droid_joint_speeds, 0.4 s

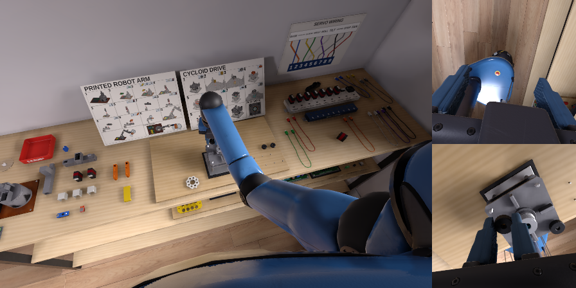R joints -10 26 79 0 -105 -150, 583 -129 1022, 0 -1 -100, -34 -94 1, 23. L joints 86 -2 115 0 -113 0, 102 548 1012, 0 1 -100, 100 -8 0, 94. Torso joints 845. Base. Head -15 57. Camera 98 -17 1758, 53 -14 -84, -26 -97 0

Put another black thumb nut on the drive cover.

[-0.08, 0.02, -0.15, 0.00, 0.13, -0.53, 1.00, 0.00, 0.00, 0.00, 0.00, 0.00, 0.00, 0.00, 0.000, 0.000, 0.000, 0.000, 0.00, 0.00]
